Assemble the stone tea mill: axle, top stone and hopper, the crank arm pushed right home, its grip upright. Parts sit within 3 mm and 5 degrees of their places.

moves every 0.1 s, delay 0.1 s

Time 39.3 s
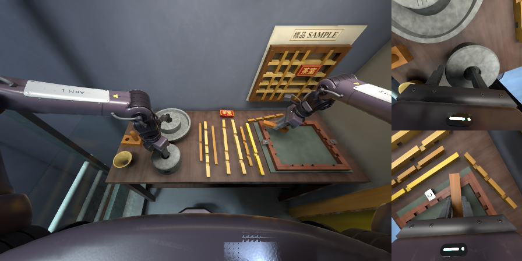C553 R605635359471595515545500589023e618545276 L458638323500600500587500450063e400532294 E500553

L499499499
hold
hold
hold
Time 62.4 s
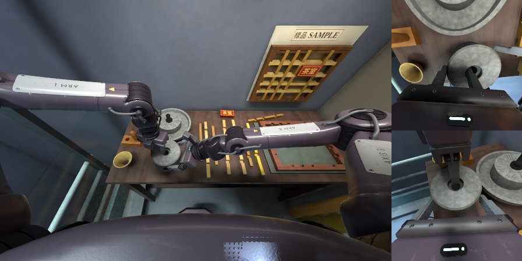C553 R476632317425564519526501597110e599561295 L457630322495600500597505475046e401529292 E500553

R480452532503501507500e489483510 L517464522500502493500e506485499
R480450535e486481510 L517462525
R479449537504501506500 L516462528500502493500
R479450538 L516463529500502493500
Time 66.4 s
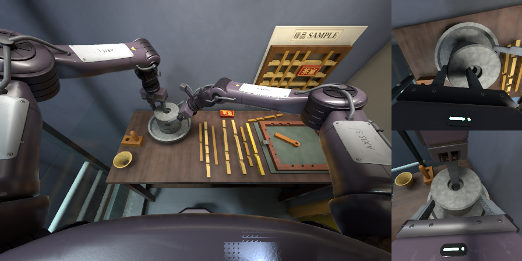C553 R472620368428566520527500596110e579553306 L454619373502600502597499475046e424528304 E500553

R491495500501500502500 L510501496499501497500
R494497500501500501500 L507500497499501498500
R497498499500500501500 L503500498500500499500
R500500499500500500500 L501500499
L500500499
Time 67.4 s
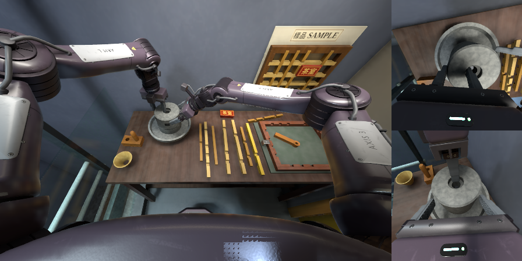C553 R475620367428567520526500596110e581553306 L454619373502600502597499475046e424528304 E500553

R546487492499501499460e534487485
R555490493498503498460e537487481
R560492496498504496500e536490478
R563494498498506495460e532491476 Le504502501
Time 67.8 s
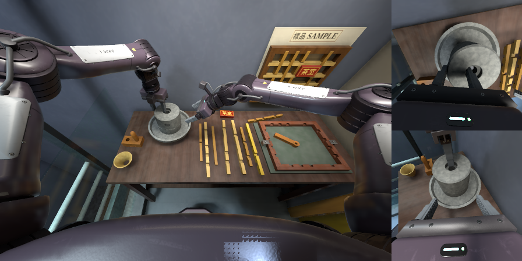C553 R496616364430568521530501596089e595548299 L453620373502600502597499475046e424529304 E500553

R563496498497507495460
R563495500497508495468
R564497500497508495500
R563497500497507495500
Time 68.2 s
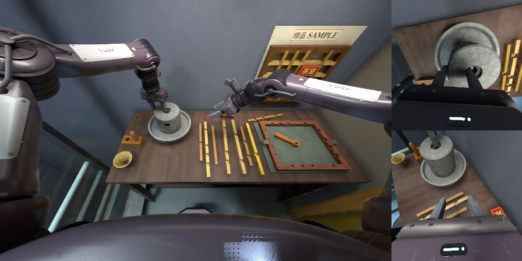C553 R524613364438574526540502592046e610544287 L453619373502600502597499475046e424527304 E500553

R563497500497508495500
R563496500498508495500
R563496499498508495500e512494480
R561496500499507496500
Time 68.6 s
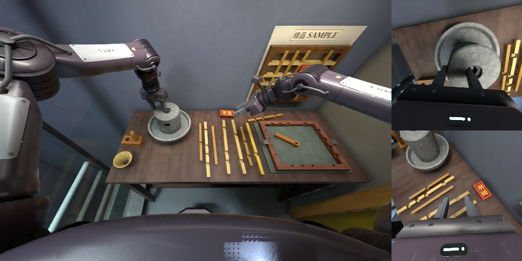C553 R552612364447579530551502586038e619543276 L453619373502600502597499475046e424527304 E500553

R557496500499506496500
R547497499499504497500
R535497499500502499500
R523498499500501499500
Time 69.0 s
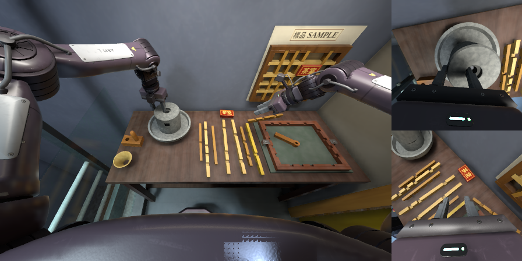C553 R575611364453582533557500582038e623542267 L453619373502600502597499475046e424527304 E500553

R513498499
R505498500
hold
hold
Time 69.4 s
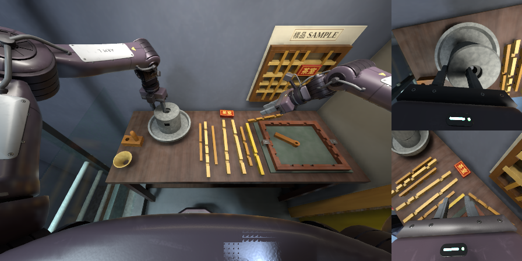C553 R581611364453582533558500582038e624542266 L453619373502600502597499475046e424527304 E500553

hold
hold
hold
R497498499
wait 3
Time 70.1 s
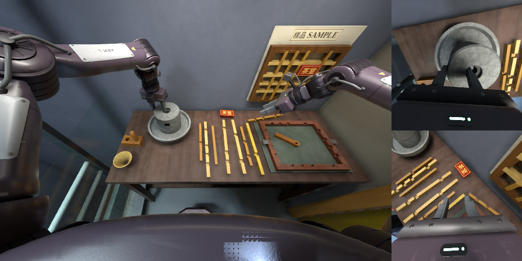C553 R580610364453582533558500582038e624542266 L453619373502600502597499475046e424527304 E500553

L499500496500492500500
L499500493500484500500
L499500491500478499500
R499499498 L499499490500475499500
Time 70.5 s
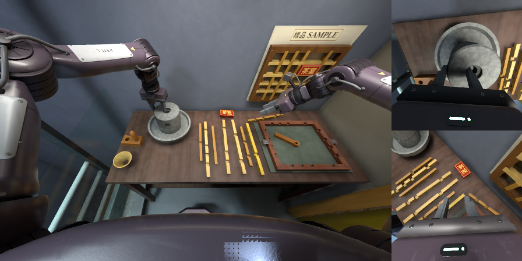C553 R580610364453582533558500582038e624542266 L453619372501600502599499486046e422528304 E500553

L500499489500472499500
L501499488500470499500
L502499489500469499500
L503499489500470499500
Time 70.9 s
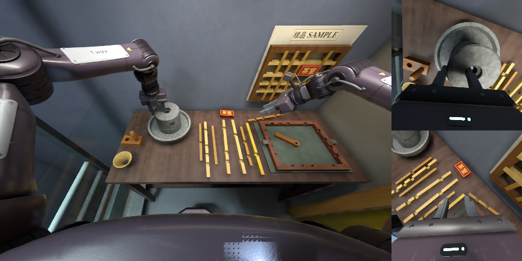C553 R580610364453582533558500582038e624542266 L453619368499600502597500526046e418529303 E500553

L504499490500472499500
L505499491501474499500e498499499
L504499493501477499500e502493499
L504499494501482499500
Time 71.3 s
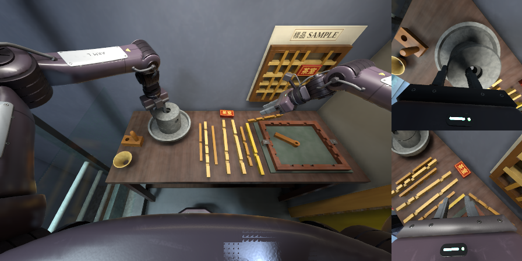C553 R580610364453582533558500582038e624542266 L455619364498600502577500564046e416531303 E500553

L502499497501489499500
hold
hold
hold
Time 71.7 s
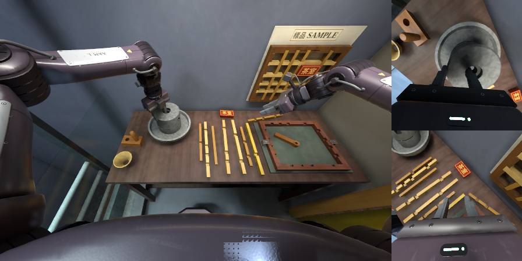C553 R580611364453582533558500582038e624542266 L456619363499600502565500576046e416530302 E500553

hold
L499498500501500499515
hold
L499497500
L499496499
L499495499
L499496498
L499497499
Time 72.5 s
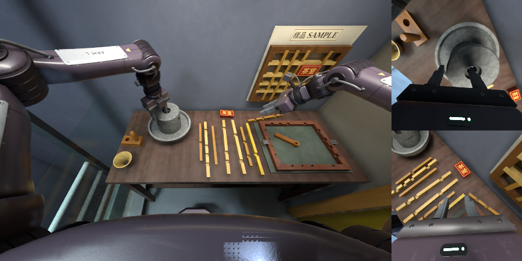C553 R580611364453582533558500582038e624542266 L456618363499600502565499576061e416529302 E500553

L500496499
L500492499
L499488498e505491499
L499487498e507489499
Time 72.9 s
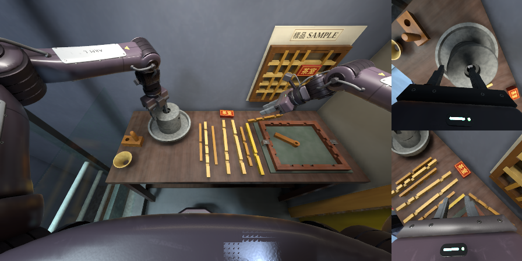C553 R580611364453582533558500582038e624542266 L457616363499600502565499576061e416528302 E500553

L499489498e507491500
L499494499
hold
hold
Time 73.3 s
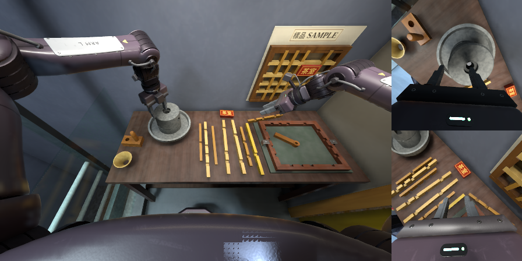C553 R580611364453582533558500582038e624542266 L456612363499600502565499576061e416524301 E500553

hold
hold
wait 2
L498499498
hold
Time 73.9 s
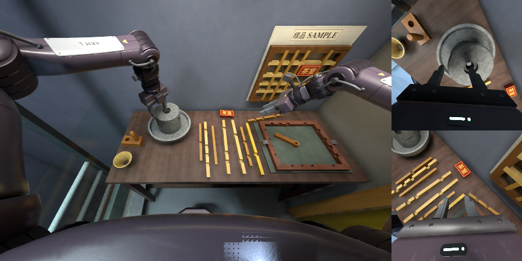C553 R580611364453582533558500582038e624542266 L456612363499600502565499576061e416524301 E500553

hold
L499500499
hold
L498494497500500500540
L495484494500500500540
L485483484500499499540
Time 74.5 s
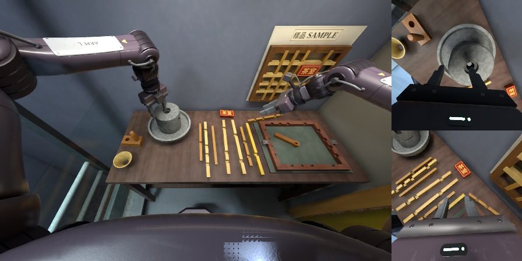C553 R580611364453582533558500582038e624542266 L456611362499600502565499576061e416524300 E500553

L472493470499497499540e470489479
L461506459499495500540e461494473
L457515454499494500500e456504470
L457521453499495499500e456513468
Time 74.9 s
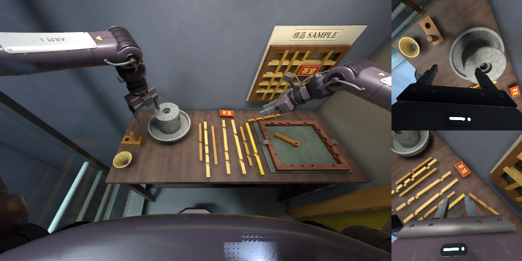C553 R580611364453582533558500582038e624542266 L445608351500600502562499579099e403520291 E500553

L458522454499495500500
L458524454499495500500
L459526455499494500500
L464530459499495500500
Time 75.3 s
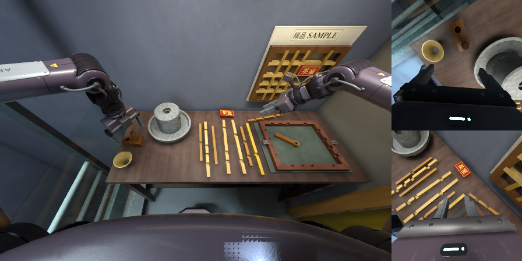C553 R581611364453582533558500582038e624542266 L427618331500600501555499583110e383527274 E500553

L471534467499497500500
L480534478e488524483
L491528490e496519497
L498517497500499500500e500510503
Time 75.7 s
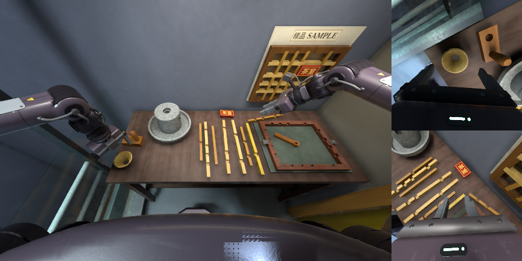C553 R581610365453582533558500582038e624542267 L414633318501600500551500586110e374539261 E500553

L500507499e500504502
hold
hold
hold
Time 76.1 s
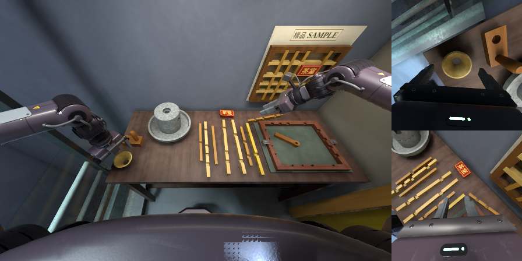C553 R581610364453582533558500582038e624542266 L413637317501600500550500587110e373542261 E500553

hold
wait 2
L500499500
L501499500
hold
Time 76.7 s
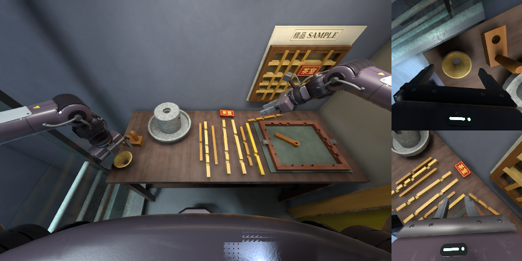C553 R581610365453582533558500582038e624542266 L414637317501600500550500587110e373542261 E500553

hold
hold
L500511499
L500522499500500501460e502509509
L500523499500501501460e501513507
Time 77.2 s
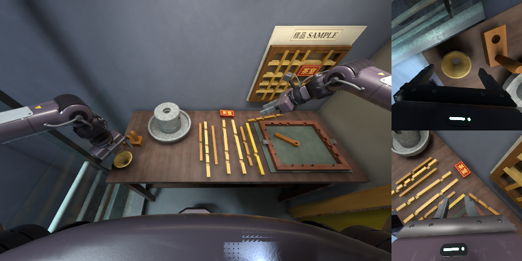C553 R581610365453582533558500582038e624542266 L414639317501600500550500587110e373542262 E500553

L500519499501501500460e502511506
L500510499501500500500e500506502
L500502499500499500460
L500499499500500500460
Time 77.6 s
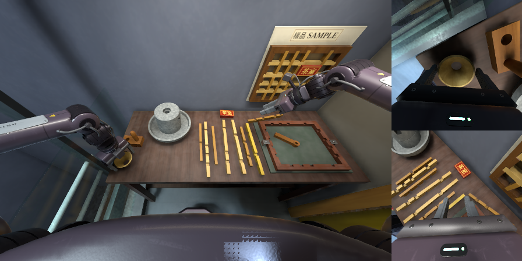C553 R581611364453582533558500582038e624542266 L414648317500600500551500586087e374547263 E500553

L500499499500500500490
L500499499500500500490
L500499499501500500490
hold
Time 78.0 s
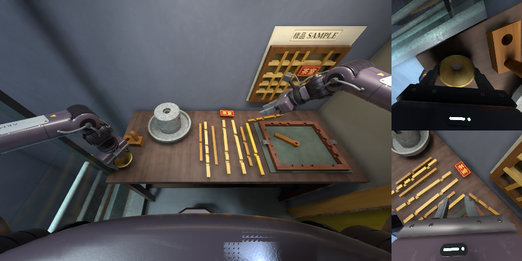C553 R581611364453582533558500582038e624542266 L414648317500600500550500586081e374547264 E500553

L500499499500500500500
hold
L500500500
hold
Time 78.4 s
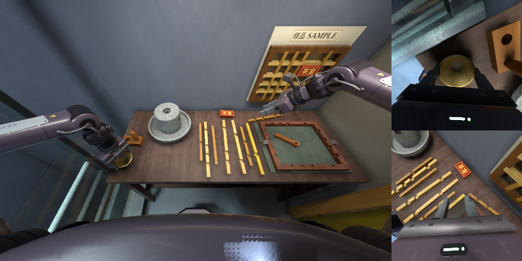C553 R581611364453582533558500582038e624542266 L414648317500600500550500586081e374547264 E500553

hold
L500489499
L501478501
L507468507
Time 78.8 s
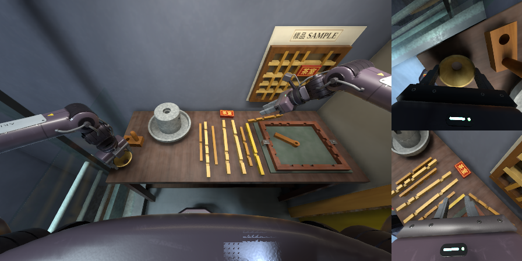C553 R581611364453582533558500582038e624542266 L414645317500600500550500586081e374547263 E500553

L514461515
L523458524e515480528
L530460530e523471536
L533463535e531464539
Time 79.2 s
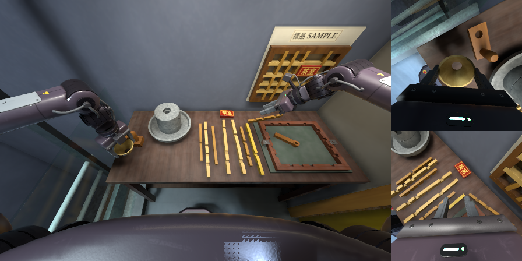C553 R581611365453582533558500582038e624542266 L422628326500600500550500586081e377541268 E500553

L533465536e535467537
L534467537e539469534
L535469537e543473532
L536471538e547477531
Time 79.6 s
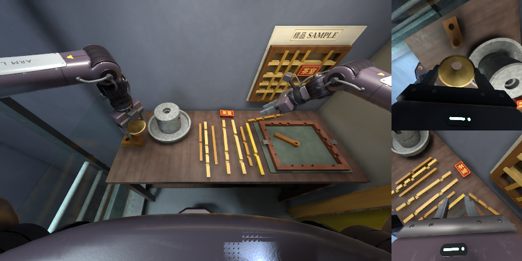C553 R580611364453582533558500582038e624542266 L437613342499600500550501586081e391526284 E500553

L537474539e551480528
L537477541e556486527
L537482540
L533493535
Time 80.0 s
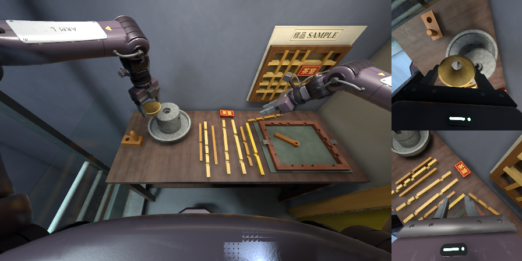C553 R580611364453582533558500582038e624542266 L453602360499600499550501586081e412517295 E500553

L526505529
L514514517
L504516505
L499510499
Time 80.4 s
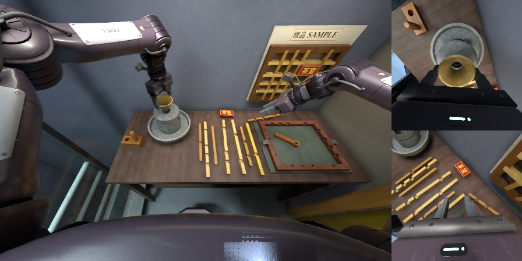C553 R580611364453582533558500582038e623542265 L463605370499600499550501586081e430521303 E500553

L498503498
hold
hold
hold
